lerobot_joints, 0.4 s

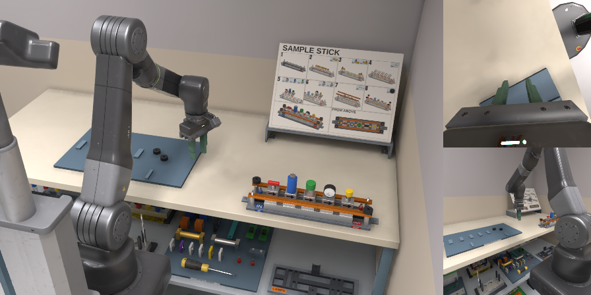R joints 4 33 91 0 57 112, 517 -100 91, 0 -1 -100, -90 44 0, 37. Torso joints 466. Base. Camera -699 -518 933, 81 23 -54, 26 -96 -1
{"j1.pos": 4.2, "j2.pos": 32.5, "j3.pos": 91.0, "j4.pos": -0.4, "j5.pos": 56.6, "j6.pos": 112.3, "grip.pos": 33, "t1.pos": 465.7, "forward.pos": 0.0, "left.pos": 0.0, "turn_left.pos": 0.0}

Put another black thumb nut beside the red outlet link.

{"j1.pos": -6.7, "j2.pos": 36.4, "j3.pos": 89.1, "j4.pos": 0.3, "j5.pos": 54.6, "j6.pos": 105.9, "grip.pos": 33, "t1.pos": 465.7, "forward.pos": 0.0, "left.pos": 0.0, "turn_left.pos": 0.0}
